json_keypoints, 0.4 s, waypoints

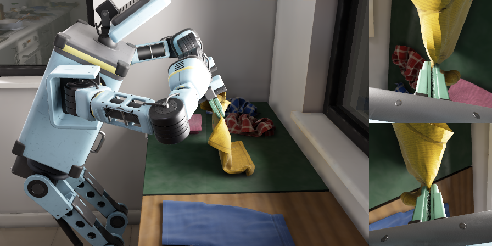R 502 -168 1046, 46 0 -89, 89 1 46, 3. L 502 93 1047, 47 1 -89, -89 -1 -47, 3. Base. Camera 333 -1433 1533, 3 92 -38, 100 -4 0
{"right": {"points": [447.2, -168.2, 1152.7, 492.1, -168.1, 1040.8, 512.3, -167.9, 1051.3]}, "left": {"points": [446.3, 91.5, 1153.6, 492.1, 92.5, 1042.1, 512.1, 92.7, 1052.6]}, "base": [0.0, 0.0, 0.000]}

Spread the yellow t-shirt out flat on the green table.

{"right": {"points": [411.0, -167.8, 1116.9, 443.1, -168.1, 1000.8, 462.1, -167.9, 1007.8]}, "left": {"points": [410.1, 91.0, 1117.7, 442.9, 91.5, 1001.8, 462.2, 91.7, 1009.2]}}
